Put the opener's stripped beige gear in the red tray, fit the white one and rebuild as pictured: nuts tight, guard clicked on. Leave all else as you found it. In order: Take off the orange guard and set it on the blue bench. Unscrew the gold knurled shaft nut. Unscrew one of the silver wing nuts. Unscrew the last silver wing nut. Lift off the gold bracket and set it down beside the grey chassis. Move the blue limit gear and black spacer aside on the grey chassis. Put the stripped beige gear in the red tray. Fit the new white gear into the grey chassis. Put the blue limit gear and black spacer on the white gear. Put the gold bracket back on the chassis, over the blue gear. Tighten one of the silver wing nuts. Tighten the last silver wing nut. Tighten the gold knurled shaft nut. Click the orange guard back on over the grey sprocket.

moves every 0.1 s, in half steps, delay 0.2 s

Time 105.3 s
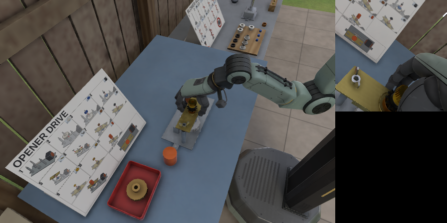C553 R513663377500600499410500543050t519521649i531590650m508590650r486552568e619646373

R500508500
R500508500
R500510500
R500510500
R500510500
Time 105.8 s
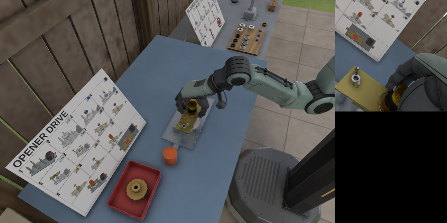C553 R513666377499600498410500543050t519521649i531590650m508590650r486552568e620646373

R500508500
R502504500
hold
hold
R500502500t501521496i499489499m500490498
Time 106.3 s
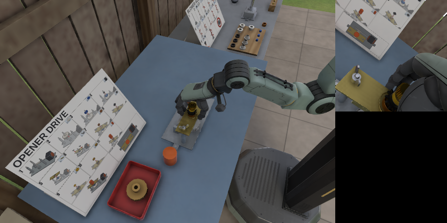C553 R513669377499600498410500543050t519521649i531590650m508590649r486552568e622646373

Rt500507499i500496499m500497499
Rt500499500i500501500m500501500
hold
Ri500501500m500501500
Rt500500499i500501500
Rt500498500i500503500m500503500
hold
R500498500
R500482500r500498505
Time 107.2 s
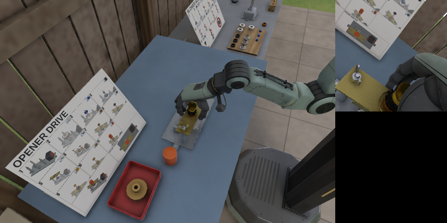C553 R513669377499600498409500543057t519517648i531594650m508594650r486552568e622646373

R500466502502502498500r500497508
R503466517501502492500t500501500r500497508
R509476534496500487500r500499506
R511488546492500485500r500500504
R511500555493500483500
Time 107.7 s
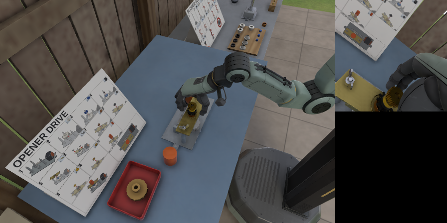C553 R514663379503600498410503543059t519517649i531595650m508595650r487549576e618646373

R511506555493500483500
R506508550493500483500
R494516534496500489500
R481520517
R477514504
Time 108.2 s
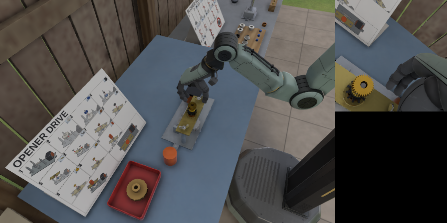C553 R517664393518598491412520542058t519517649i531595650m508595650r487549579e610644377

R478504498
R480500501
R481498507
R482500513
R483500517
